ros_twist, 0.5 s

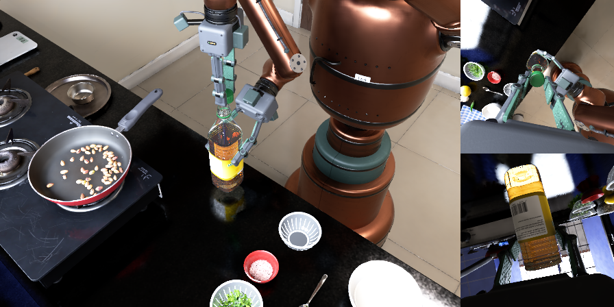R 652 -79 128, 91 4 -42, -5 100 0, 73. L 644 -74 322, 0 0 -100, -95 -32 0, 35. Camera 1183 440 924, -49 -46 -74, -66 75 -3

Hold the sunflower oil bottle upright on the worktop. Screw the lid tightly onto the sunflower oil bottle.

right_twist: {linear: {x: 0.000, y: 0.000, z: 0.000}, angular: {x: 0.00, y: 0.00, z: 0.00}}
right_gripper: {position: 0.070}
left_twist: {linear: {x: 0.003, y: -0.005, z: 0.000}, angular: {x: 0.00, y: 0.00, z: 0.00}}
left_gripper: {position: 0.030}
